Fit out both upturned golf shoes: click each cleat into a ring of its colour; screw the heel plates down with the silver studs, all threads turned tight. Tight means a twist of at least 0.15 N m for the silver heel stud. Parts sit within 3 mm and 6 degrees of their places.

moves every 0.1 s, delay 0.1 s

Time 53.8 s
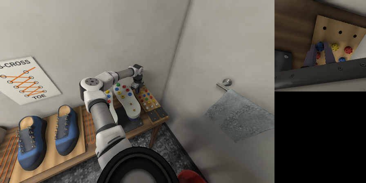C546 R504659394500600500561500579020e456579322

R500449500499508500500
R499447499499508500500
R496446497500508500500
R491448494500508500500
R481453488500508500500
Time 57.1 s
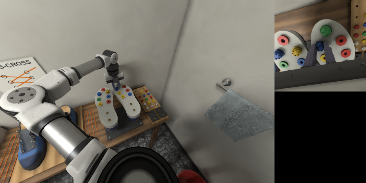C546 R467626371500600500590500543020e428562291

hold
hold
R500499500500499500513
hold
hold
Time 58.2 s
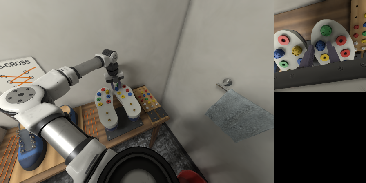C546 R467625371500600500590500544033e428561290

R525481515
R536485522
R542491526
R545496527
R546499527
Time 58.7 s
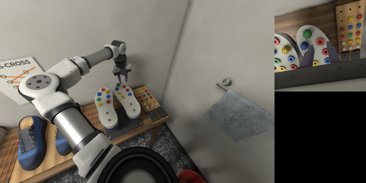C546 R481617380500600500590500544033e437558301

R545503527
R544508527
R541517525
R536527522
R527538517
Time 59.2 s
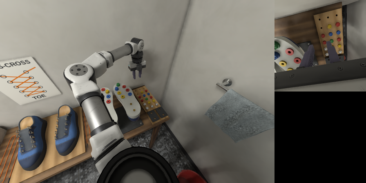C546 R503618393500600499590500544033e456561319

R518546512
R510550506
R504552502
R500549501
R500544500
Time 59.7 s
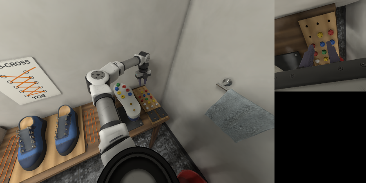C546 R514644399500600500590500544033e463574326

R500534500
R500523500
R500513500
hold
hold
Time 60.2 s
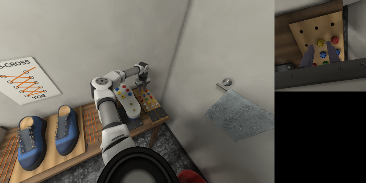C546 R514660399500600500590500544033e464583327

hold
R500507499
R500513499
R500514499
R500509500
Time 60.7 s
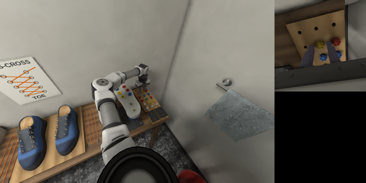C546 R514664399500600500590500544033e464584327

hold
hold
R500500500500500500467
hold
hold
hold
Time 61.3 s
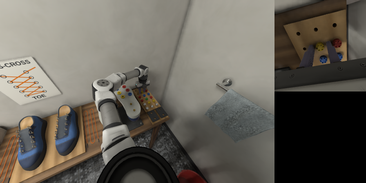C546 R514665399500600500590500544029e464585327

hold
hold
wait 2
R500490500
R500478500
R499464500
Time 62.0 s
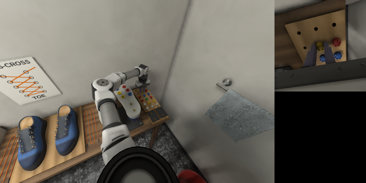C546 R514662399500600500590500544020e464585327

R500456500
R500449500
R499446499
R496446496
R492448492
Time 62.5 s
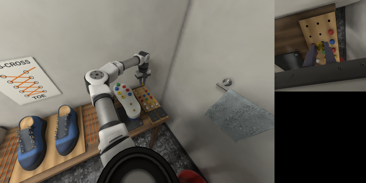C546 R514637399500600500590500544021e462572325

R483454485
R475461478e476474478
R467473470
R463484466
R460494464
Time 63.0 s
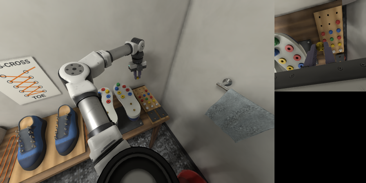C546 R501617388500600500590500544020e452558315

R459499463
R459502462
R460503463
R464505468
R471507473
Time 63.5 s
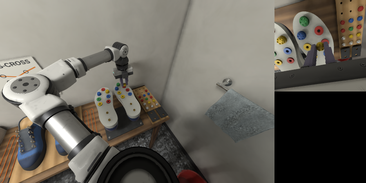C546 R480616368500600500590500544020e433556294

R481510482
R489511491
R496508497499501500500
hold
R500500500500500500500
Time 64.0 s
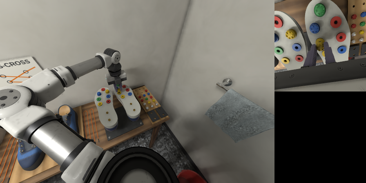C546 R473620361501600500590500543020e426558284

hold
hold
R500505500
R500510500
R500510500
R500508500
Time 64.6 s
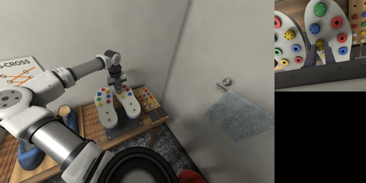C546 R473623361501600500590500543020e426559285

R500508500
R500508500
R500509500
R500513500
R499513500
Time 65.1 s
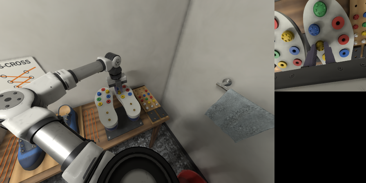C546 R473625362501600500590499543020e426560285

hold
hold
R499506500
R499500500
R500499500
R500498500
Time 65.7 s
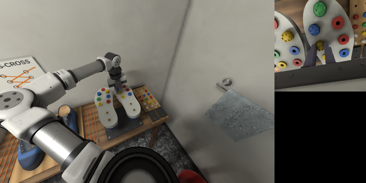C546 R473625361501600500590499543020e426560285

hold
hold
R499498500500500501513
hold
hold
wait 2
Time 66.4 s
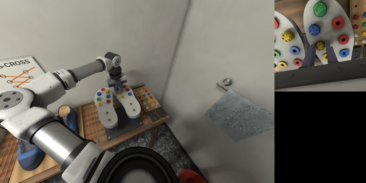C546 R473625361500600500590500543027e426560285

hold
R502496501
R504487503
R511481509
R523481518
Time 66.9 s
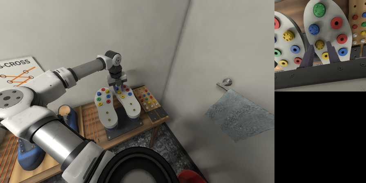C546 R473623362500600500590500543033e427558285

R533486527
R538492532
R540496534
R541498534
R541500534
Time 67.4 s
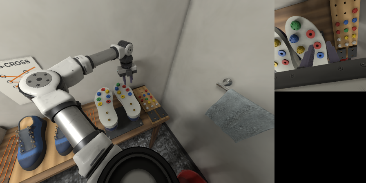C546 R488616374500600499590500543033e439556302

R541501534
R541503534
R540507533
R537516531
R532528527
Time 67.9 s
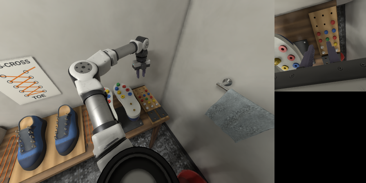C546 R512617394500600499590500543033e460560321

R525539521
R516546514
R508551508
R503553504
R501550501
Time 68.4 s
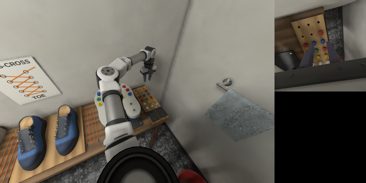C546 R523637403500600499590501543033e473572330

R500544500
R499534500
R500524500
R500513500
R500506499
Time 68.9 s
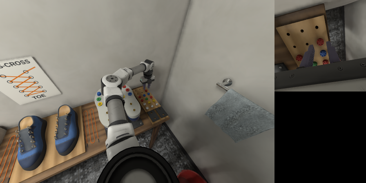C546 R524658404500600499590500543033e474583331

hold
hold
hold
R500506500
R500513500
R500513500
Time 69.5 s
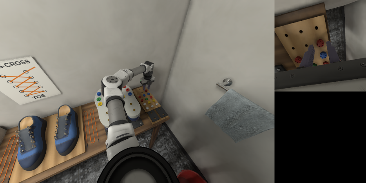C546 R524661404500600500590500543033e474584331

R500508500
R500504500
hold
hold
R500500500500500500467
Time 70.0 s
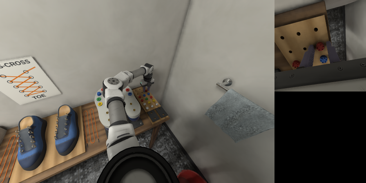C546 R524665404500600500590500543033e475586331

hold
hold
hold
hold
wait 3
R500490500
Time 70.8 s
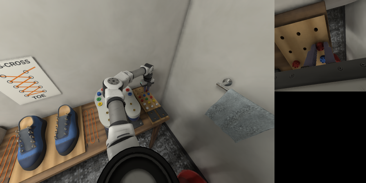C546 R524665404500600500590500543020e475586331

R500479500
R500466500
R500457500e497475498
R500450500e499471498
R499447500
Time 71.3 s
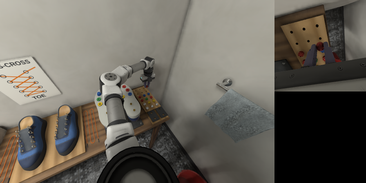C546 R524649404500600500590500543019e473579330

R496448498
R491449496
R482454492
R472460488
R461471484
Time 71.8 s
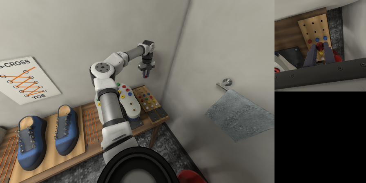C546 R518623401500600500590500543019e470565327

R456481482
R453492480
R451497479
R450500479
R451500479
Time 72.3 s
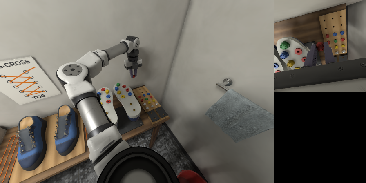C546 R494615391500600500590500543019e451559314

R452501479
R451501479
R451500479
R451500479
R451501479e480497470
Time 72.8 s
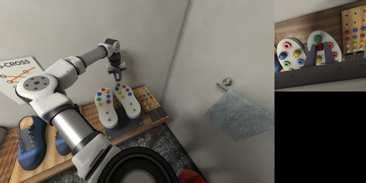C546 R468616380500600500590500543019e435558298

R452503480
R457505482
R464507485
R476509490
R487509495
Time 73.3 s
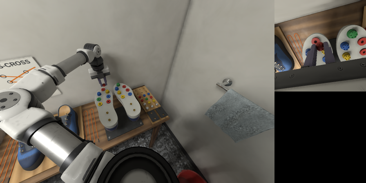C546 R446618370500600500590500543019e425559284

R495506498
hold
hold
hold
R501506500
R501511500
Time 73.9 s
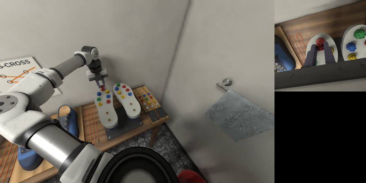C546 R444620369500600500590500543019e424560282

R500512500
R500509501
R500508500
R500508500
R500510500
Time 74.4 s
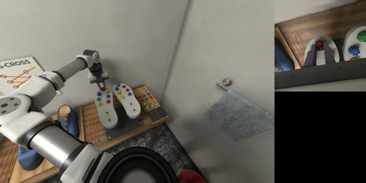C546 R444625370500600500590500543019e424563282

R500514500
R500515500
hold
hold
R500506500
R500500500
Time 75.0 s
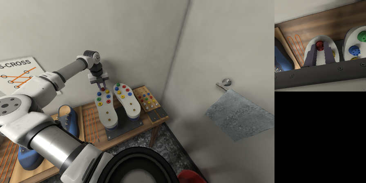C546 R444625370500600501590500543019e423563283

R500499500
hold
hold
R500499500500500500514
hold
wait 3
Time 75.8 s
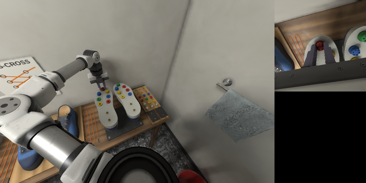C546 R444625369500600500590500543019e424563282

hold
R502495501
R505487501
R515482503
R529482507
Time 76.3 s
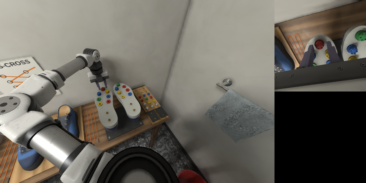C546 R445622370500600500590500543033e424561282

R542486510
R549491511
R551496512
R552498513
R552500512
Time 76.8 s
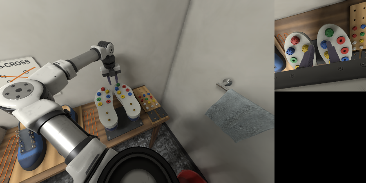C546 R466616375500600500590500543033e431557292

R552501512
R552503512
R551507512
R547516511
R541527510
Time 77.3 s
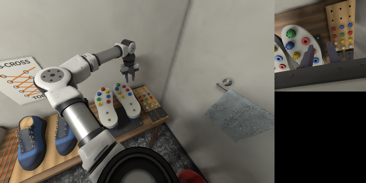C546 R493617381500600499590500543033e443557307

R532538508e518514520
R522546505e511518514
R512550503
R505552501
R501550501
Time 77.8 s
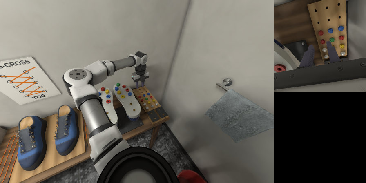C546 R509638385500600499590501543033e451566317

R500544500
R500534500
R500523500
R500513500
R500506500
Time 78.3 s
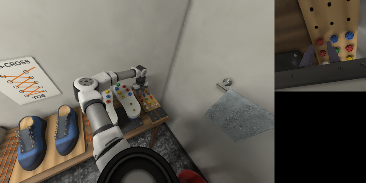C546 R509658385500600499590500543033e452577319

hold
hold
hold
R499506499
R499512499
R499513500
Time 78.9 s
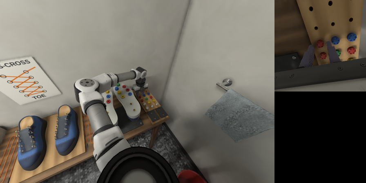C546 R509661385500600500590500543033e452578319

R500509500
hold
hold
R500500500500500500467
hold
hold
